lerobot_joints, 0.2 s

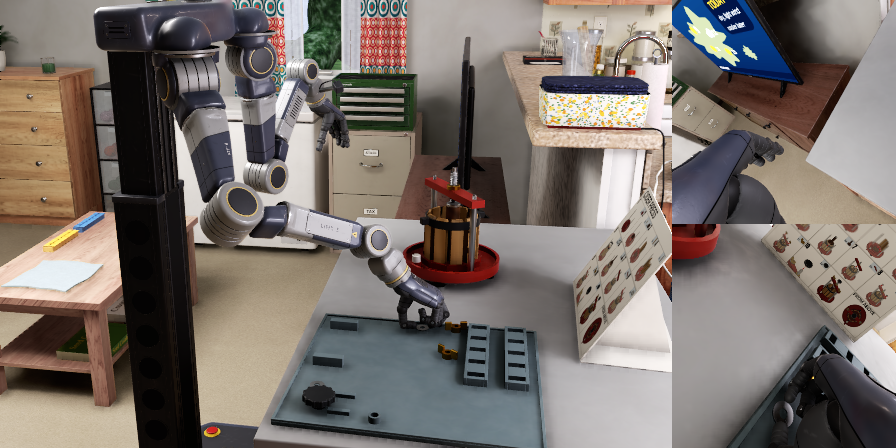R joints 47 45 -101 69 26 -35 37, 544 -166 4, 0 0 -100, 97 23 0, 12, tips 17 28 107, 18 65 107, 6 43 71, -10 40 63, -21 40 57. L joints 45 9 17 134 0 -110 -1, 238 450 255, 0 -9 -100, -48 -87 8, 96, tips 15 12 123, 21 -106 124, 4 -106 125, -13 -107 122, -28 -104 102. Torso joints 699. Base. Camera 629 -1590 715, -18 93 -32, 98 18 -1
{"right_j1.pos": 47.2, "right_j2.pos": 45.2, "right_j3.pos": -100.8, "right_j4.pos": 69.3, "right_j5.pos": 25.7, "right_j6.pos": -35.0, "right_j7.pos": 37.0, "right_grip.pos": 12, "right_thumb_x.pos": 17.3, "right_thumb_y.pos": 27.6, "right_thumb_z.pos": 106.5, "right_index_x.pos": 17.8, "right_index_y.pos": 64.9, "right_index_z.pos": 107.4, "right_middle_x.pos": 6.2, "right_middle_y.pos": 43.5, "right_middle_z.pos": 70.9, "right_ring_x.pos": -9.8, "right_ring_y.pos": 40.3, "right_ring_z.pos": 62.8, "right_little_x.pos": -20.9, "right_little_y.pos": 39.7, "right_little_z.pos": 56.6, "left_j1.pos": 45.4, "left_j2.pos": 8.5, "left_j3.pos": 17.2, "left_j4.pos": 134.3, "left_j5.pos": 0.4, "left_j6.pos": -110.3, "left_j7.pos": -0.6, "left_grip.pos": 100, "left_thumb_x.pos": 15.1, "left_thumb_y.pos": 12.0, "left_thumb_z.pos": 123.1, "left_index_x.pos": 21.1, "left_index_y.pos": -105.7, "left_index_z.pos": 124.2, "left_middle_x.pos": 4.0, "left_middle_y.pos": -106.2, "left_middle_z.pos": 125.3, "left_ring_x.pos": -12.5, "left_ring_y.pos": -106.9, "left_ring_z.pos": 121.5, "left_little_x.pos": -28.1, "left_little_y.pos": -104.4, "left_little_z.pos": 102.2, "t1.pos": 699.3, "forward.pos": 0.0, "left.pos": 0.0, "turn_left.pos": 0.0}

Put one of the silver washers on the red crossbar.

{"right_j1.pos": 47.2, "right_j2.pos": 45.4, "right_j3.pos": -100.8, "right_j4.pos": 69.7, "right_j5.pos": 25.9, "right_j6.pos": -35.6, "right_j7.pos": 37.0, "right_grip.pos": 0, "right_thumb_x.pos": 18.0, "right_thumb_y.pos": 31.1, "right_thumb_z.pos": 105.4, "right_index_x.pos": 18.6, "right_index_y.pos": 60.6, "right_index_z.pos": 106.3, "right_middle_x.pos": 6.2, "right_middle_y.pos": 43.4, "right_middle_z.pos": 68.6, "right_ring_x.pos": -9.8, "right_ring_y.pos": 40.3, "right_ring_z.pos": 59.8, "right_little_x.pos": -20.9, "right_little_y.pos": 39.7, "right_little_z.pos": 54.6, "left_j1.pos": 45.3, "left_j2.pos": 8.6, "left_j3.pos": 17.2, "left_j4.pos": 134.3, "left_j5.pos": 0.3, "left_j6.pos": -110.4, "left_j7.pos": -0.6, "left_grip.pos": 100, "left_thumb_x.pos": 15.1, "left_thumb_y.pos": 12.0, "left_thumb_z.pos": 123.1, "left_index_x.pos": 21.1, "left_index_y.pos": -105.7, "left_index_z.pos": 124.2, "left_middle_x.pos": 4.0, "left_middle_y.pos": -106.2, "left_middle_z.pos": 125.3, "left_ring_x.pos": -12.5, "left_ring_y.pos": -106.9, "left_ring_z.pos": 121.5, "left_little_x.pos": -28.1, "left_little_y.pos": -104.4, "left_little_z.pos": 102.2, "t1.pos": 699.1, "forward.pos": 0.0, "left.pos": 0.1, "turn_left.pos": 0.0}
